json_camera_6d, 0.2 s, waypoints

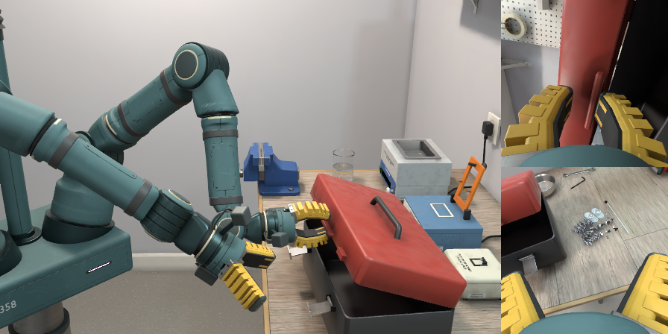R 26 189 970, 82 56 9, -15 36 -92, 87. L 148 116 1209, 99 -4 10, 0 93 37, 27. Camera 764, -1 -93 -37
{"right": {"position": [0.026, 0.189, 0.970], "rotation": [0.551, -0.741, -0.385, -0.152, 0.364, -0.919], "gripper": 0.087}, "left": {"position": [0.148, 0.116, 1.209], "rotation": [0.111, 0.364, -0.925, 0.000, 0.931, 0.366], "gripper": 0.027}}

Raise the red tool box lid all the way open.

{"right": {"position": [0.026, 0.189, 0.970], "rotation": [0.551, -0.740, -0.385, -0.152, 0.364, -0.919], "gripper": 0.087}, "left": {"position": [0.170, 0.075, 1.196], "rotation": [0.110, 0.363, -0.925, 0.003, 0.931, 0.366], "gripper": 0.025}}
